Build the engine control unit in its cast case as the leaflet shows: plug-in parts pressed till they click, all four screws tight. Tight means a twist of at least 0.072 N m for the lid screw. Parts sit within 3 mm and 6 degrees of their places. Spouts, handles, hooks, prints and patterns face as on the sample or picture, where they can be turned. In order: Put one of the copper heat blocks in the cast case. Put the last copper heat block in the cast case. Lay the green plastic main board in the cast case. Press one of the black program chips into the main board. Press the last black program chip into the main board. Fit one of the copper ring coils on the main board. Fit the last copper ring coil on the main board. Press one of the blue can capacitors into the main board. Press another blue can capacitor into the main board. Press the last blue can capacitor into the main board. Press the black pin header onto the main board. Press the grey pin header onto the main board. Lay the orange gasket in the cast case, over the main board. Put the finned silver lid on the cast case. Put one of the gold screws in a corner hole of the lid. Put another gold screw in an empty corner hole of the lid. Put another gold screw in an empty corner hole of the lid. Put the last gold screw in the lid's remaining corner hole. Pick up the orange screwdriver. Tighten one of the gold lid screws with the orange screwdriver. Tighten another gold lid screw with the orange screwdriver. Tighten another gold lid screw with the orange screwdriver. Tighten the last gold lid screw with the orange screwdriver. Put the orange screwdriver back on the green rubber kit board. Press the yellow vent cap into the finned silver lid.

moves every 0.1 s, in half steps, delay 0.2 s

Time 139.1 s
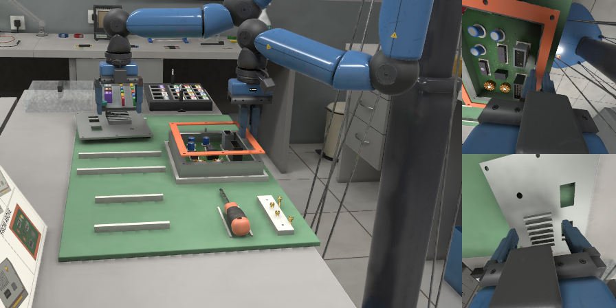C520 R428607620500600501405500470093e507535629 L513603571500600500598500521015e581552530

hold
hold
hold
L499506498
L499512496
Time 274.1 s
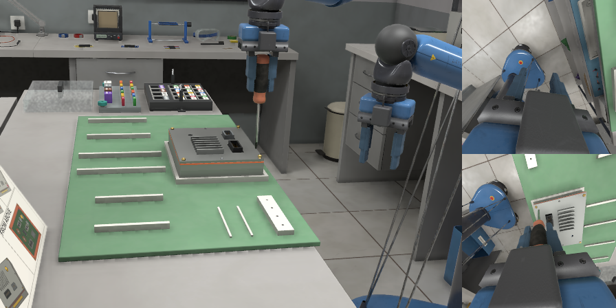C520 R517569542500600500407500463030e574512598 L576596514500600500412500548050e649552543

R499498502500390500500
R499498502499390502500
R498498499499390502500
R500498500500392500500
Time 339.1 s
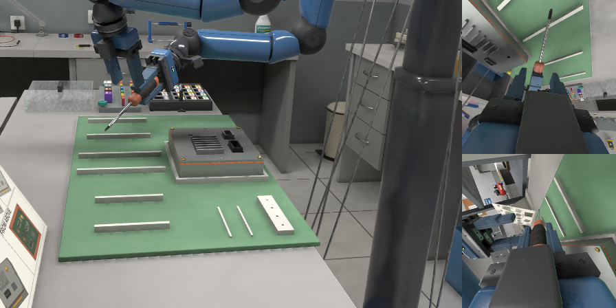C520 R447584576457542420519591538029e552552634 L444575569518592534412500547050e512518539

L511538513
L511540513
L509538513
L507532512
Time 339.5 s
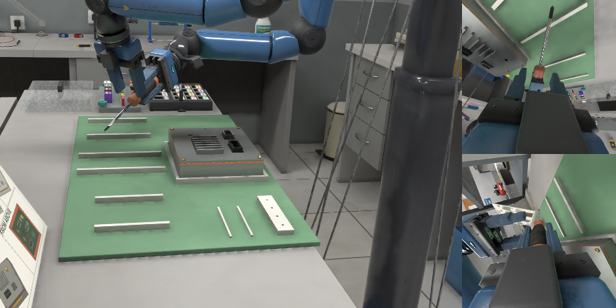C520 R448584576457542420519591538029e551552634 L445582572517592534412499547050e514519540

L504518509
hold
L500500500
L501500498500500500460
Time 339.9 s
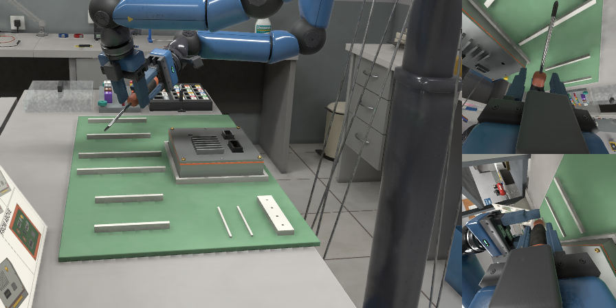C520 R447584576457542420519591538029e551552634 L446587573517592534412499547050e514520541

L501498498500500500460
L500498500500500500460
hold
L500500500500500500465
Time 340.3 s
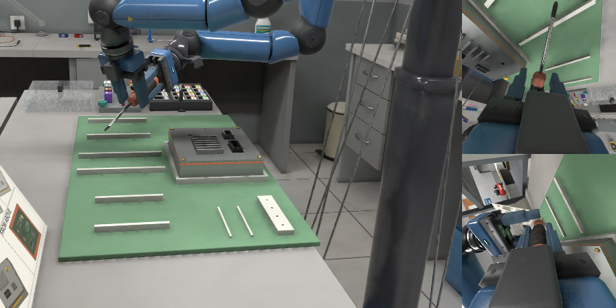C520 R447584576457542420519591538029e551552634 L446587573517592534412499547035e514519540

L502500501
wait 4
R500500500500500500526
hold
hold
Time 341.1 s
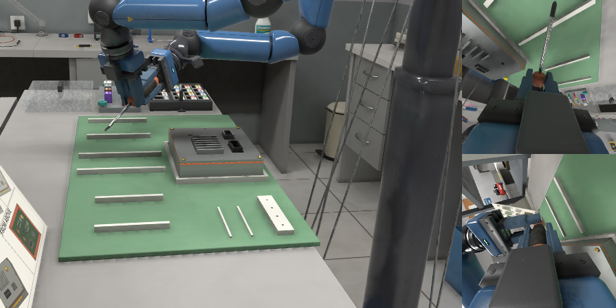C520 R448584576458542420519591538030e551552634 L446587573517592534412499547027e514519541

hold
hold
hold
hold
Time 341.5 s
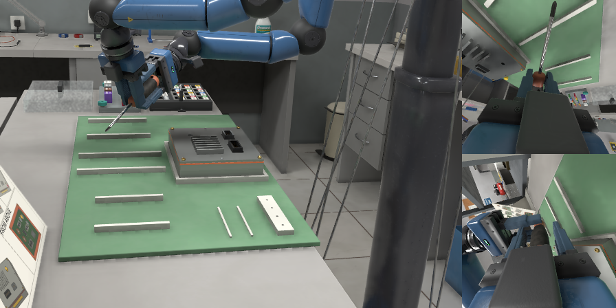C520 R447584576458542420519591538055e551552634 L446587573518592534412499547027e514519541

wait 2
R500498500
R504496507
R510490517
R517482531
R524474544
R530472551
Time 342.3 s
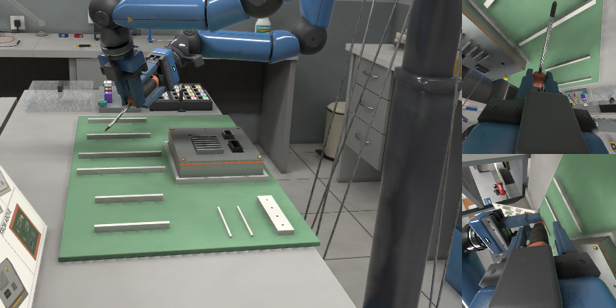C520 R449582579458542420520591538055e554552634 L446587573518592534412499547027e514519541

R531472554
R526474548
R519480536
R511488522
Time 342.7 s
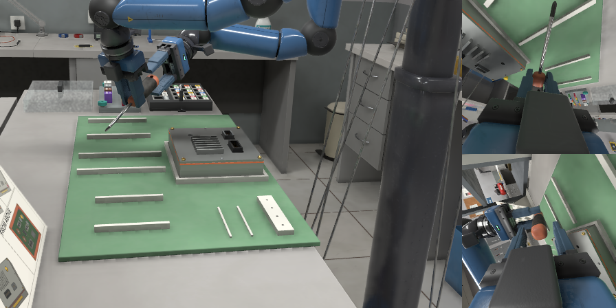C520 R455576590457542420519591538055e560552635 L446587573517592534412499547027e514519541

hold
hold
hold
hold
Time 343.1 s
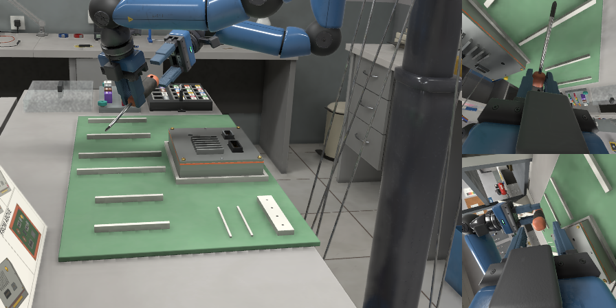C520 R457574594458542420519591538055e562552635 L446587573517592534412499547027e514519541

R510510515512500493500 L512500485500512506500
R522524535528500487500 L526502465501528513500
R533538554545500477500 L542506445502544517500
R545550572558500468500 L554508428500558523500
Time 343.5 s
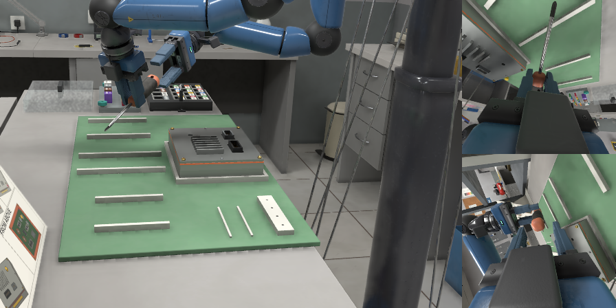C520 R458576596459549423523587544055e562552635 L448587571517593533415496553027e518524539

R552554584567500464500 L561510417500568525500
R554554591572500463500 L564510414500572525500
R552552591570500463500 L564510414500574525500
R550546586566502464500 L564512414498574522500
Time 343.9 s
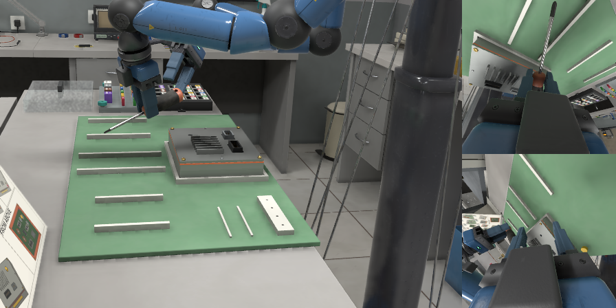C520 R468587613475585454539552576055e561552635 L460589555513595527449483585027e533538532

R540534567553502471500 L562512413497574520500
R527520546536500481500 L562510413495576519500
R514510524519498491500 L564510414495576519500
L564510414493576517500
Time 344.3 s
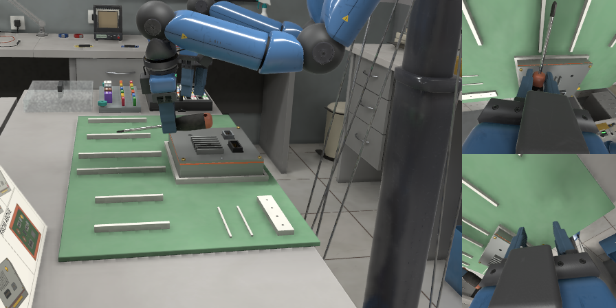C520 R478596629497600495547506588055e558552635 L474592536509598519506480598027e549546528

L565510412492576514500
L563512411493576512500
L562512413491576512500
L562512415491574510500
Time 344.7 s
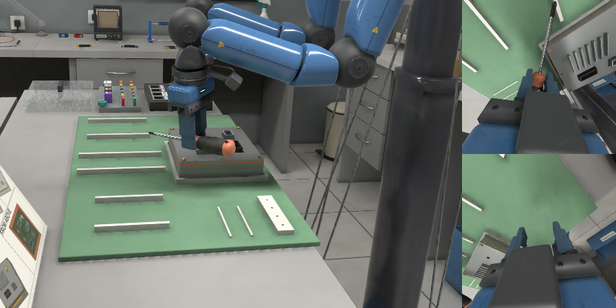C520 R479596631500600500546500589055e558552635 L488594517505599510561489578027e564550525

L557514420492570508500
L550520428490562506500
L534536451493542504500
L517550476496520501500
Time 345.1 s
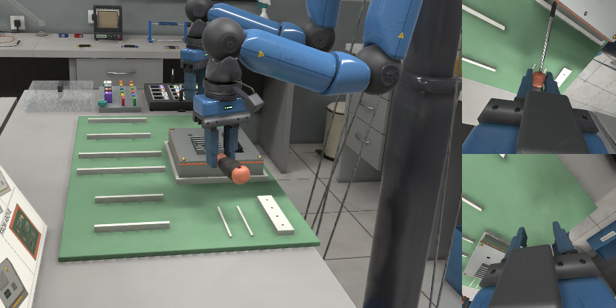C520 R479596631500600500546500589055e558552635 L501597499501600503593498536027e575552526

L505552491498508499500
L501544498
L500524500
hold
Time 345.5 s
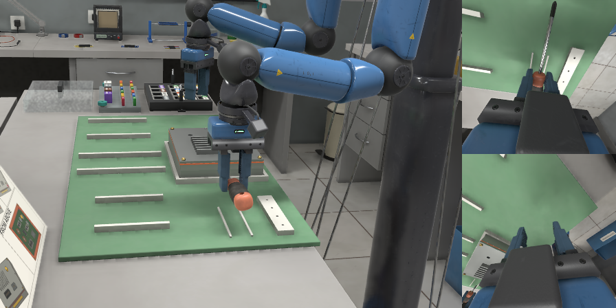C520 R479596631500600500546500589055e558552635 L504608494500600500598500521027e577552527

hold
hold
hold
hold
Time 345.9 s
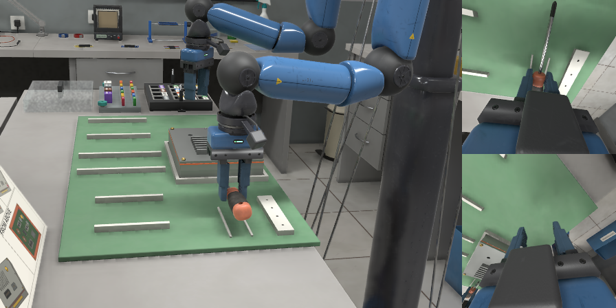C520 R479596631500600500546500589055e558552635 L504609494500600500598500521027e577552527

hold
hold
L498510499
L499522498
L501526498499502502500
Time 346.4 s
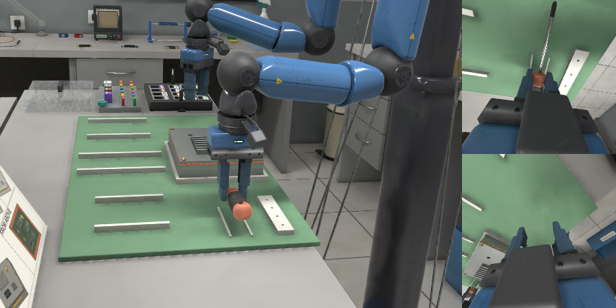C520 R479596631500600500546500589055e558552635 L504610494500600500598500521027e577552527

L500524500
L500520500
L500514500500500500518
L500508500
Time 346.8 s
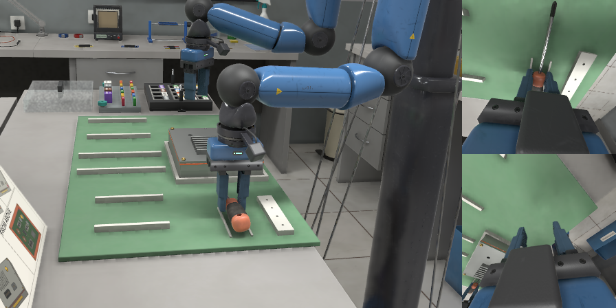C520 R479596631500600500546500589055e558552635 L504616494500600500598500520027e577552527

hold
hold
hold
hold
